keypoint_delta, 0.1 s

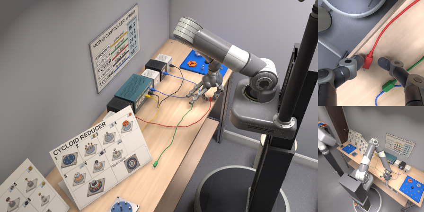R 283 1315 1507, 0 100 -1, -97 0 -23, 24, tips 0 -25 176, 30 125 157, 0 23 178, -30 125 157. Camera 1346, -1 68 74, 100 1 0

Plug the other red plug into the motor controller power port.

R500509500504500501495500499t500499500i500500500m500500500r500500500
